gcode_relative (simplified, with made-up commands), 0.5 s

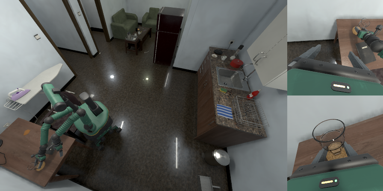R 761 84 807, 77 23 -59, 29 -96 0, 62. L 438 250 1028, 49 6 -87, 13 -99 0, 110. Base. Camera -98 1046 2339, -42 -38 -82, -68 74 0

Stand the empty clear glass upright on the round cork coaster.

T1 G91 G1 X0.3 Y0.3 Z-19.2 A0.0 B0.0 C0.0 S56.5
